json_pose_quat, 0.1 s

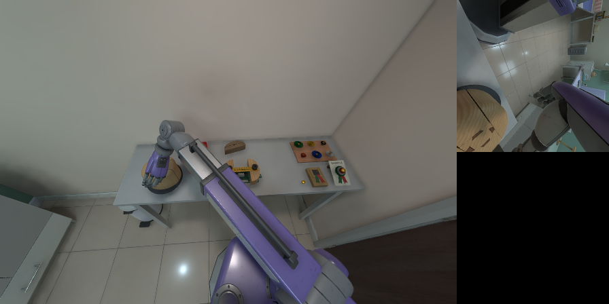R 236 599 228, 0 71 -70, -86 -36 -36, 93, tips 15 -10 122, 22 103 119, 4 105 123, -13 106 119, -29 101 99. Base. Camera 26 198 789, 58 20 -79, 33 -94 0
{"arm": {"position": [0.236, 0.599, 0.228], "rotation": [0.334, -0.803, 0.456, 0.190], "gripper": 0.093, "thumb": [0.015, -0.010, 0.122], "index": [0.022, 0.103, 0.119], "middle": [0.004, 0.105, 0.123], "ring": [-0.013, 0.106, 0.119], "little": [-0.029, 0.101, 0.099]}, "base": [0.000, 0.000, 0.000]}

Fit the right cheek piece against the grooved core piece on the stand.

{"arm": {"position": [0.230, 0.579, 0.239], "rotation": [0.308, -0.800, 0.470, 0.212], "ring": [-0.013, 0.105, 0.119], "little": [-0.028, 0.101, 0.099]}}
